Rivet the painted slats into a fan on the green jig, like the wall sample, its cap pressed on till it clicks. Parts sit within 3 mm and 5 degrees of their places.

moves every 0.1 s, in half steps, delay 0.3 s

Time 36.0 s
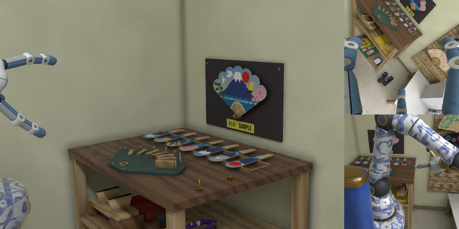C511 R430533468544540580589492455142t500418647i571541647m429541647e373471483

hold
R501500502
R504504505496496500500
R508508510490490496500
R511514517483486494500
R516520524477480492500
R519526531471472488500
R523528534465466484500
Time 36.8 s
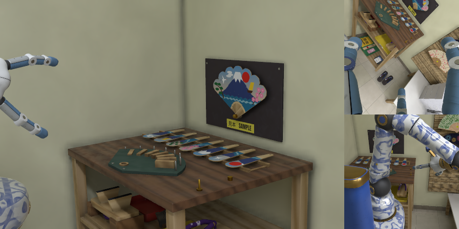C511 R430534469542543580590489459142t500418647i571541647m429541647e373471484

R524530538460460482500
R524530542459454478500
R526530541455446473500
R526526541452440468500e494498537
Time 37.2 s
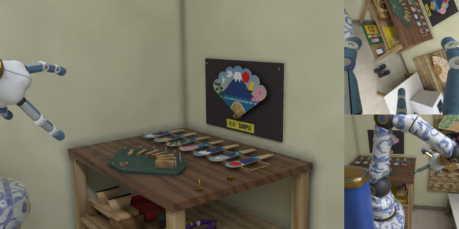C511 R434540475530556577595474481142t500418647i571541647m429541647e375470488

R527522545453434463500e484498535
R531518550450422458500e476498536
R532510552452422457500e472498531
R533504549455422458500e467500524
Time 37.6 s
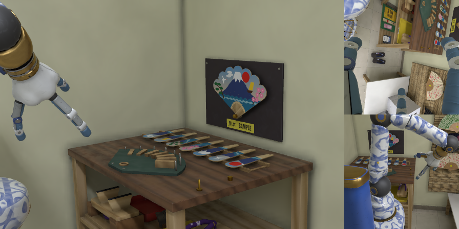C511 R439547483516575564587459527142t500418647i571541647m429541647e375470495

R534496551459422458500e464500517
R535490555463422457500e461502510
R533484555465426456500e460502503
R530478557468428459500e460502497
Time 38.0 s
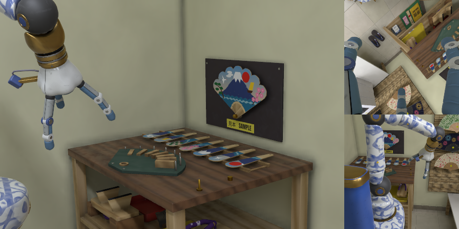C511 R445550493511590541539458582142t500418647i571541647m429541647e370469501

R525474557472432462500e466502490
R525474555477440464500e469504487
R519474551480446467500e472504485
R515476548483452470500e476504484
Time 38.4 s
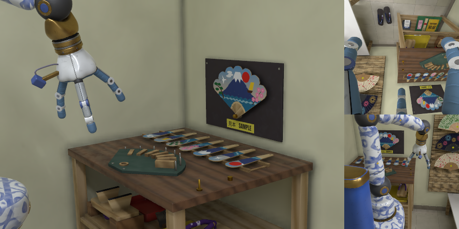C511 R453547504522594525476481595142t500418647i571541647m429541647e362470502

R512478540486462476500e482502483
R509482533490470480500e488502486
R505486524493478488500
R501492513497488493500
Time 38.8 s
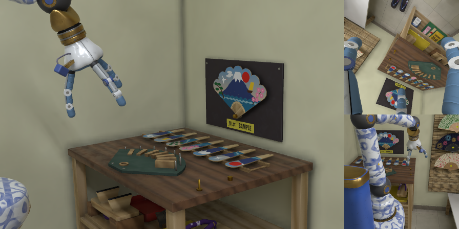C511 R458541515536591521437507577142t500418647i571541647m429541647e356470499

hold
R500500500
hold
hold
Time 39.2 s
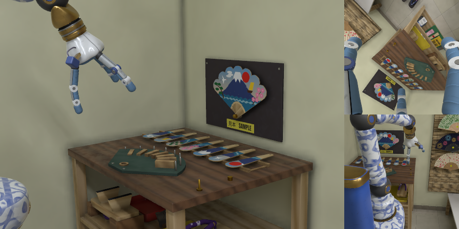C511 R459538520541588522426519564142t500418647i571541647m429541647e354471497

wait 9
R503508486500506500500t500503500i498499500m502499500
R509520470499512503500t500508500i493496500m507496500
R515536451499520503500t500512500i490494500m510494500
R518548434499526503500t500510500i491495500m509495500
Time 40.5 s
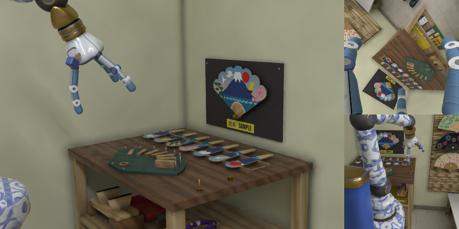C511 R459538520541588522426519565142t500418647i571541647m429541647e354471497

R519554425499530503500t500508500i491495500m509495500
R520556423497532503500t500506500i491495500m509495500
R522556422496532502500t500505500i491495500m509495500
R521556420498532501500t500506500i491495500m509495500
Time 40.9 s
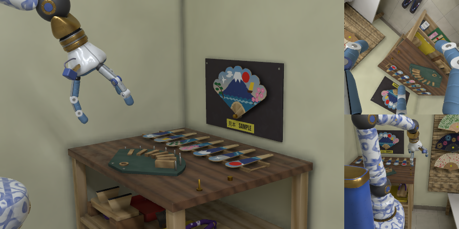C511 R462545510543589516435517574124t500430647i561535647m439535647e357470498

R521556420499532498500t500507500i491495500m509495500
R522558422499532498500t500507500i491494500m509494500
R524558421497532497500t500508500i490494499m510494499
R524556421497532497500t500508500i490494495m510494495
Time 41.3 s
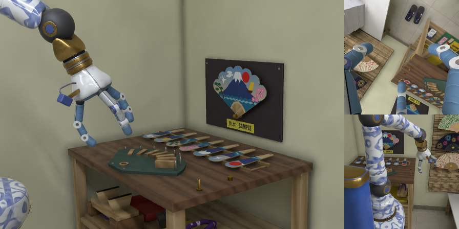C511 R467558493543590505454517587103t500438647i550529647m450529647e366469498

R521556420498534494500t500508499i489494490m510494490
R521558420500532494500t500508499i489494487m511494487
R520554427500530494500t500510495i490495491m510494491
R520548432498528494500t500512491i491495495m510495495
